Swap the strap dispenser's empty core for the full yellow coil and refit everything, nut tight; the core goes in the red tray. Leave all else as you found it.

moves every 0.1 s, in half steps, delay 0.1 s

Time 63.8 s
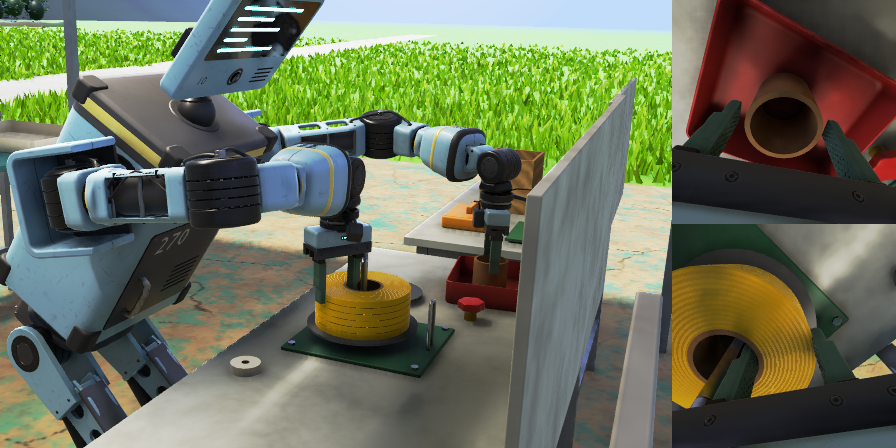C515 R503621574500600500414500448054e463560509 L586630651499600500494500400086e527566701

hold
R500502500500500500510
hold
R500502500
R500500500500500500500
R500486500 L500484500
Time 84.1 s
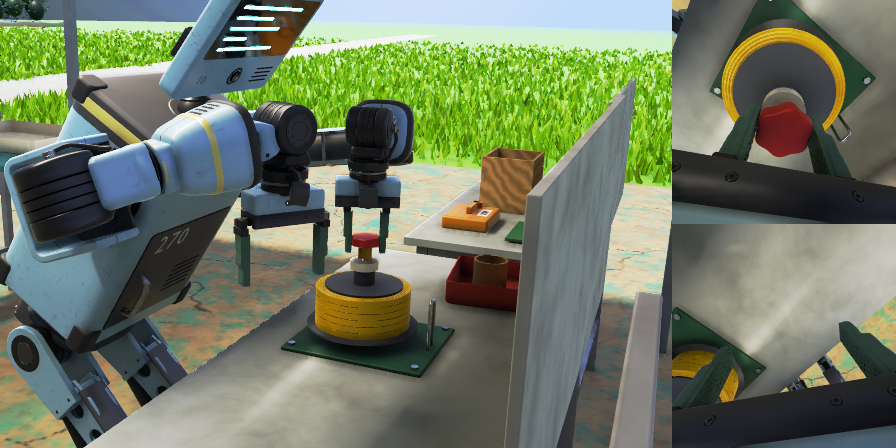C515 R482595520500600500415500448110e420557480 L514602582500600500600500500048e529565657

hold
hold
hold
L498500501500490500500
L498500501500450500500e499488503
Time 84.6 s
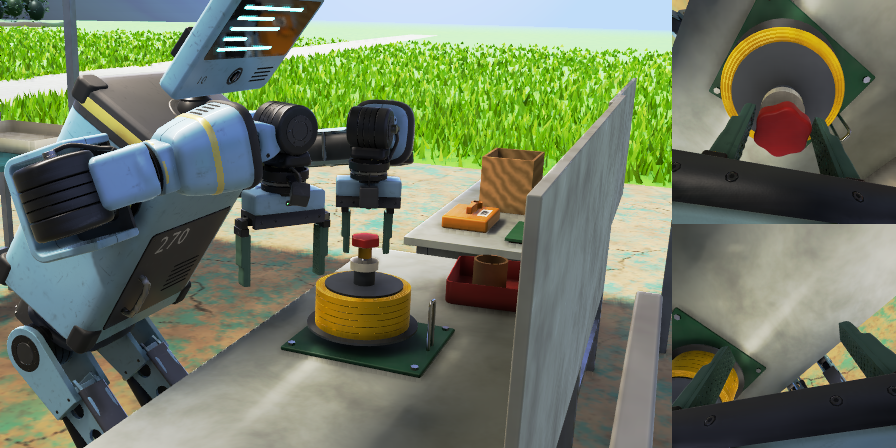C515 R482595520500600500415500448110e420557480 L515602582500600500600500501058e529565656

L499500498500408500500
L499500498500390500500
L500500500500386500500e498488504
L500500500500386500500
L500500500500384500500
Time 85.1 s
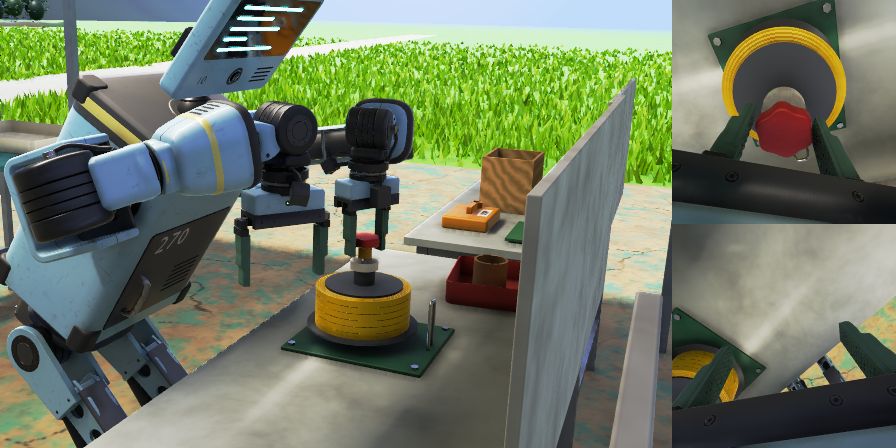C515 R482594520500600500415500448110e420557480 L514603582500600500570500571058e529562657

L500500500500384500500e498484504
L500500500500386500500
L500500500500386500500
L500500500500384500500e497482502
L500498500500384500500
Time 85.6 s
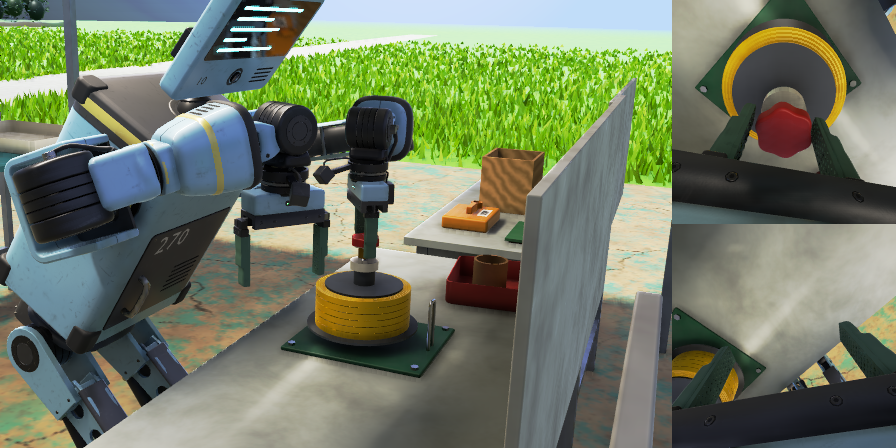C515 R482595520500600500415500448110e420557480 L514603582500600500459500591058e528557658

L501498502500386500500
L501500502500384500500e497484502
L500500500500384500500
L500500500498386501500e495478503
L500500500498386501500
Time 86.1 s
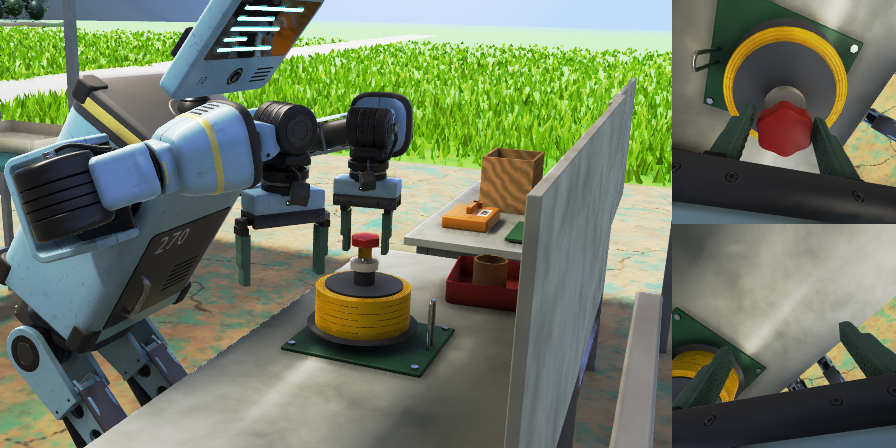C515 R482594520500600500415500448110e420557480 L515602582500600500401500516058e527554658

L500500500500386500500
L500500500500384500500e495482503
L500500500500386500500
L500500500500386500500e492476502
L500500500500384500500
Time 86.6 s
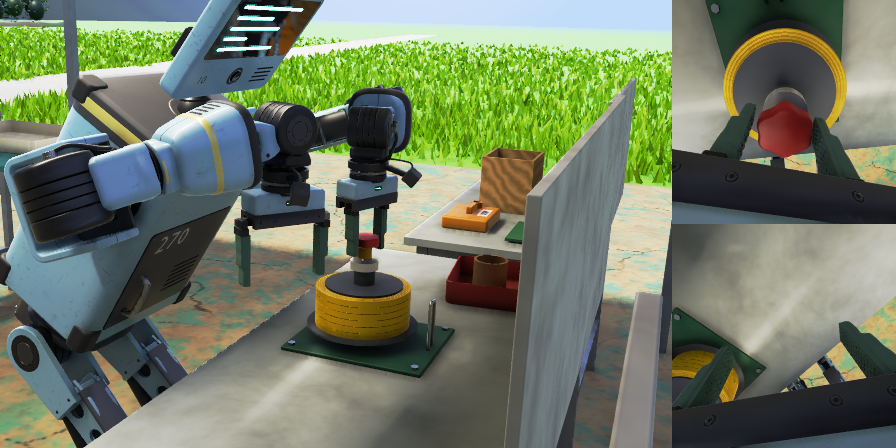C515 R482595520500600500415500448110e420557480 L515603582500600500440500420058e526549659

L500498500498386501500
L500500500498386501500e491476501
L500500500500394500460
L500500500500434500460
L500500500500476500460
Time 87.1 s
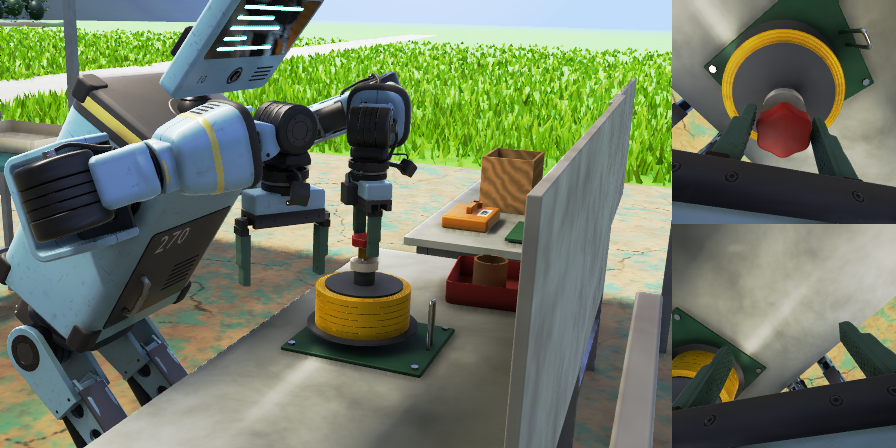C515 R482594520500600500415500448110e420556480 L515603582500600500541500409049e524542659

L500500500500496500490
L500500500500508500490
L500500500500548500490
L500500500500592500500e506516499
L500500500500612500500
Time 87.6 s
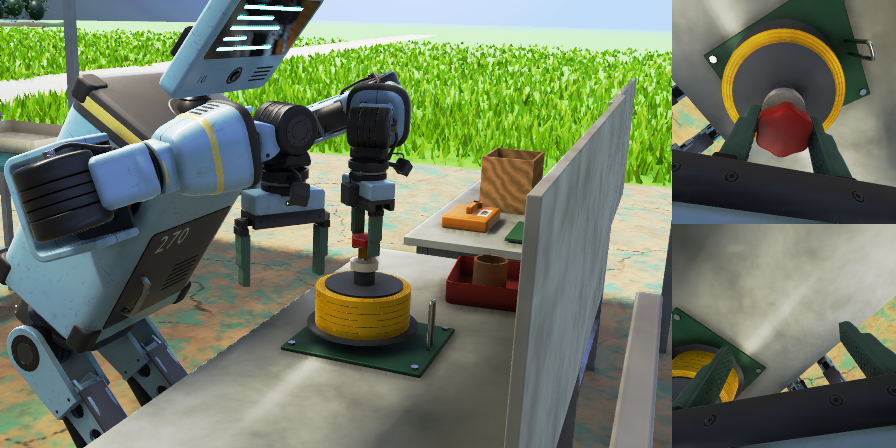C515 R482595520500600500415500448110e420557480 L515603582500600500527500404048e524544659

L500500500500616500500
L500500500500614500500e507520500
L500500500500614500500
L500500500500616500500
L500500500500614500500e506520499
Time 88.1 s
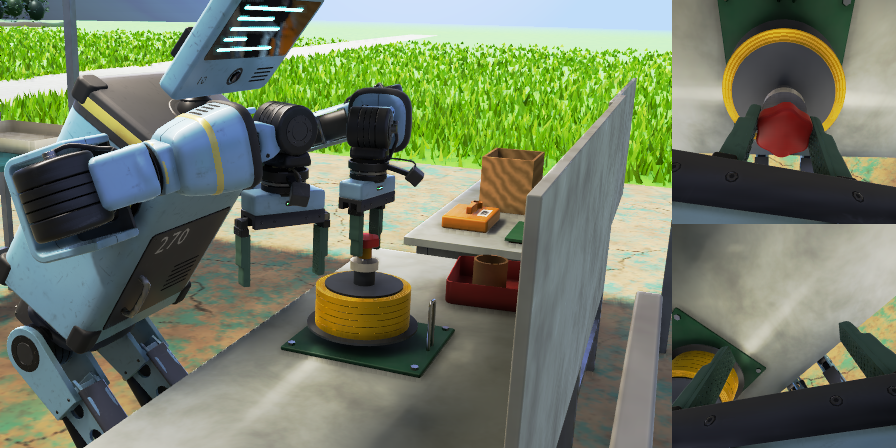C515 R482595520500600500415500448110e420557480 L515603582500600500428500431048e526551659

L501500502500616500500
L501500502500614500500e504516500
L501500502500614500500
L501500502500616500500e502512496
L501500502500616500500
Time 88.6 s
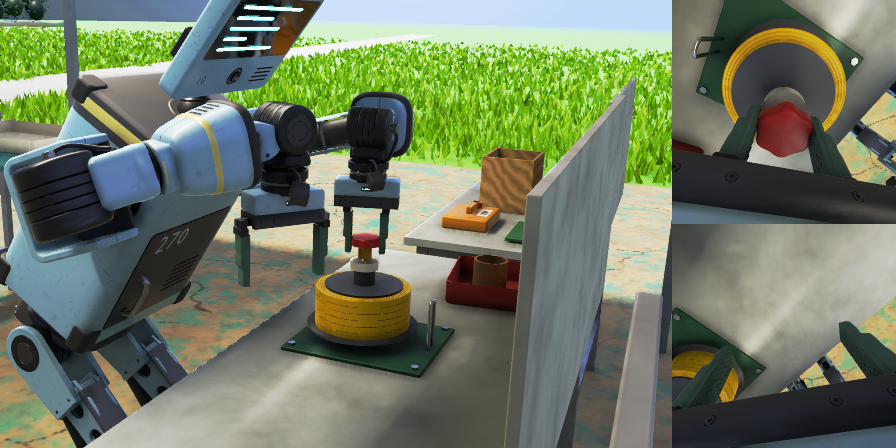C515 R482595520500600500415500448110e420557480 L514603582499600500406499533048e528555658

L501500502500614500500
L501500502500616500500e503516498
L501500502500616500500
L503500501500616500500e502510499
L502500499500614500500
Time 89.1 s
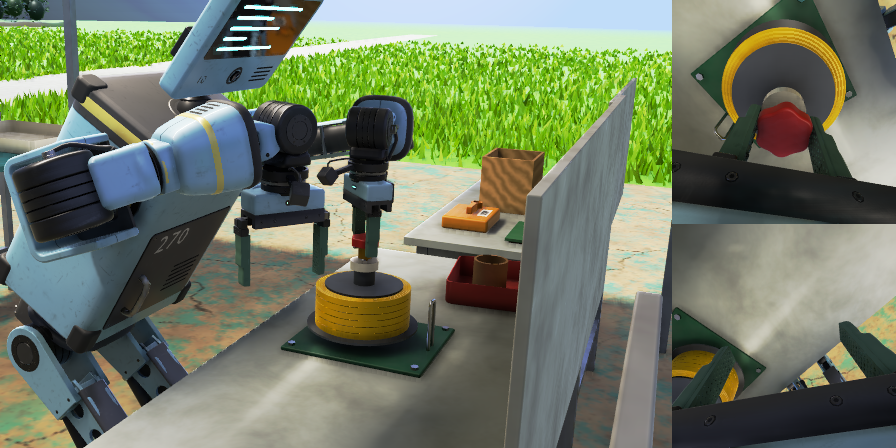C515 R482595520500600500415500448110e420557480 L514603582499600500485500599048e528559657

L502500499500614500500
L502500499500616500500e502512499
L502500499500616500500
L502500499500616500500
L502500499500614500500e501508497
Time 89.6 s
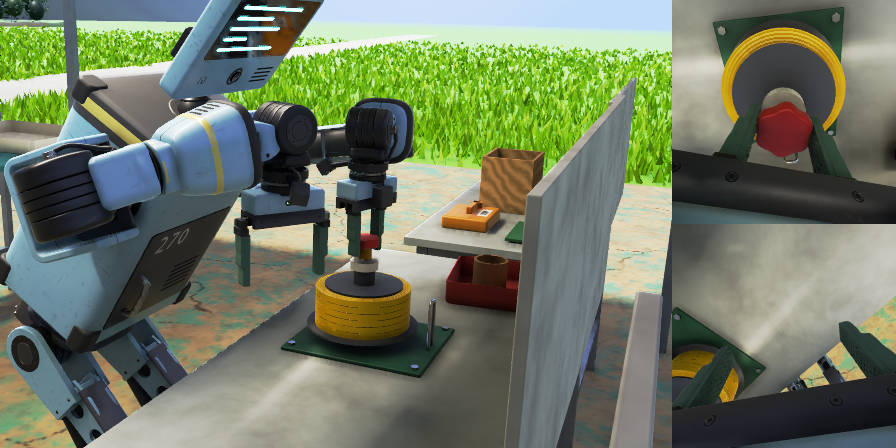C515 R482595520500600500415500448110e420557480 L514603582500600500574500567048e529563657

L501500497500608500500
L501500497500568500500
hold
hold
L499500498500500500500
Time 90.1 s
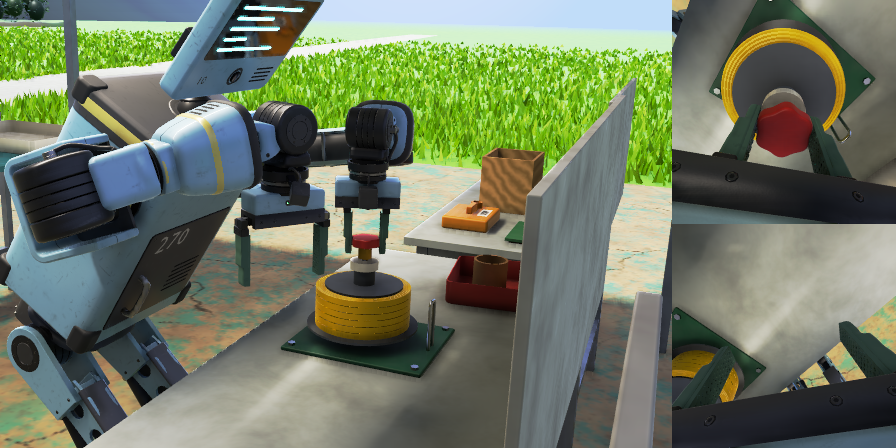C515 R482594520500600500415500448110e420557480 L514603582500600500600500500048e529565656

L499500498500500500510
hold
hold
L500500500
L500500500500492500500e499488503
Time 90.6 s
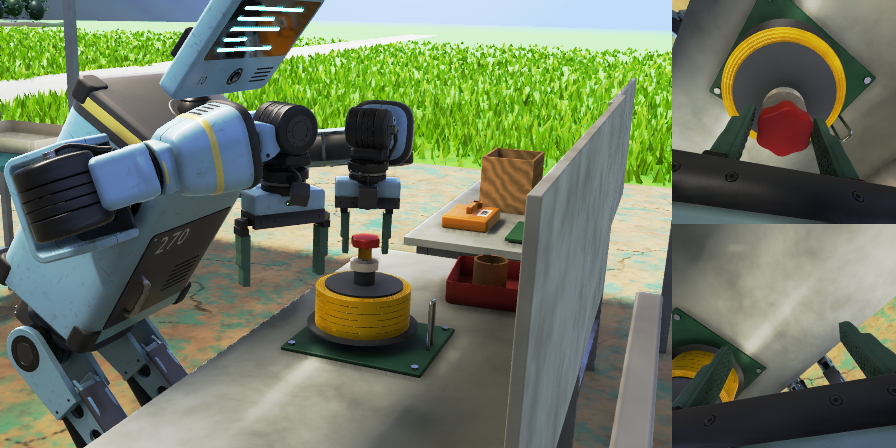C515 R482595520500600500415500448110e420557480 L514603582500600500600500500058e529565656

L500500500500450500500e495464508
L500500500500406500500
L501498502500388500500e498480508
L501500502500382500500
L500500500500382500500e497482502
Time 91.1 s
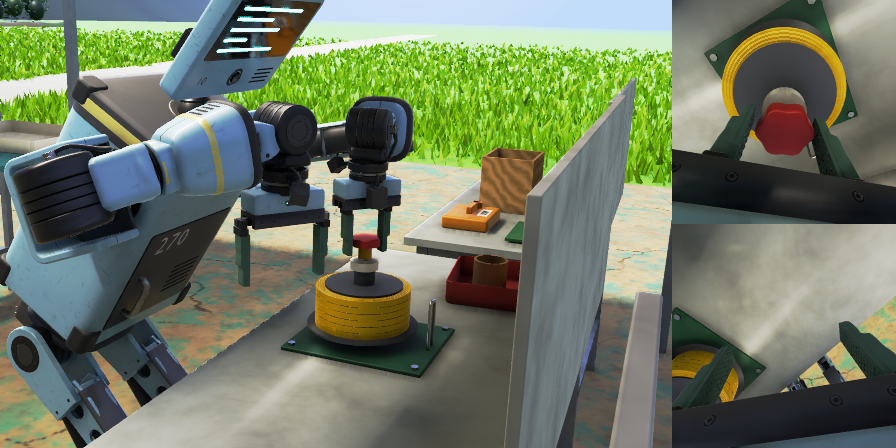C515 R482594520500600500415500448110e420556480 L514602582500600500576500564058e528558658

L500502500500384500500
L500498500500384500500e497482506
L500498500500382500500
L500500500500382500500e496482500
L500502500500382500500
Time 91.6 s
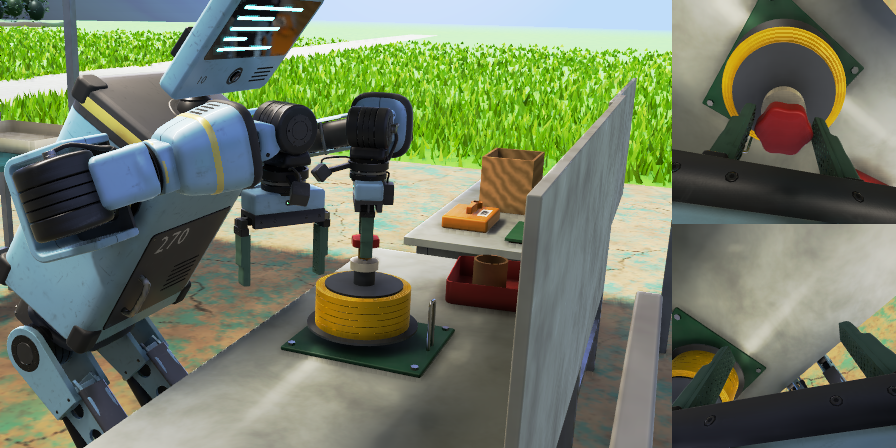C515 R482594520500600500415500448110e420557480 L514603582500600500488500599058e527554658

L500500500500382500500e495480503
L500500500500384500500
L500500500500388500500
L500500500500390500500
L500500500500390500500
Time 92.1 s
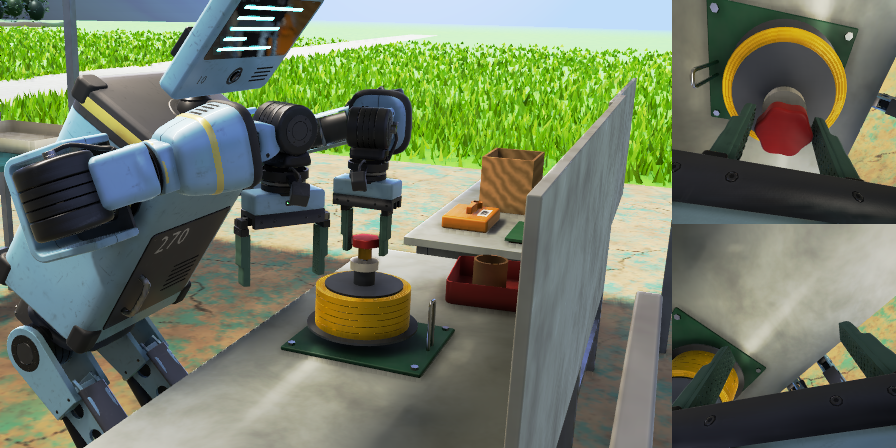C515 R482595520500600500415500448110e420557480 L514603582500600500406500534058e526550659

L500500500500386500500
L500500500500384500500e492476502
L500500500500382500500
L500498500500384500500e489474502
L500500500498384501500
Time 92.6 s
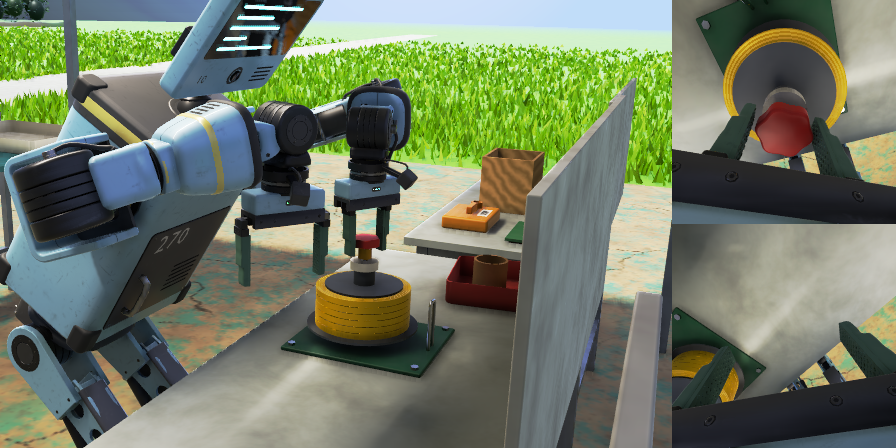C515 R482595520500600500415500448110e420557480 L514603582500600501434500425058e524544659

L500500500498382501500e489474502
L500500500500382500500
L500500500500382500500e486472496
L500500500500386500460
L500498500500422500460
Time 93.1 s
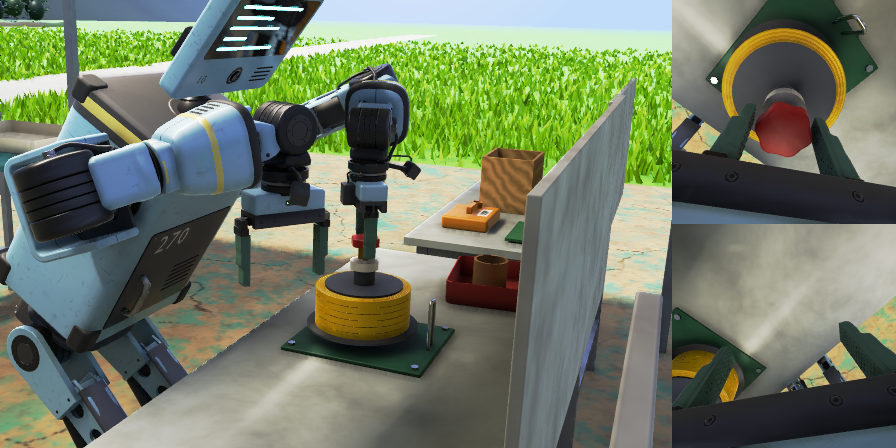C515 R482595520500600500415500448110e420557480 L515603582500600500538500407058e521537659

L500500500500470500460
L500500500500494500490
L500500500500504500490
L500500500500540500490e503506501
L500500500500586500500
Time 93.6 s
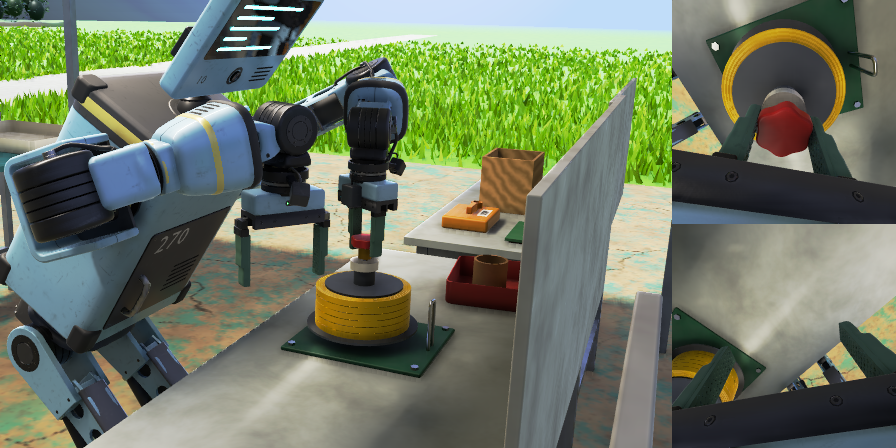C515 R482595520500600500415500448110e420557480 L515603582500600500555500416048e521537659

L500500500500612500500e514526504
L500500500500618500500
L500500500500618500500e512526500
L500500500500618500500
L500500500500618500500e510524501
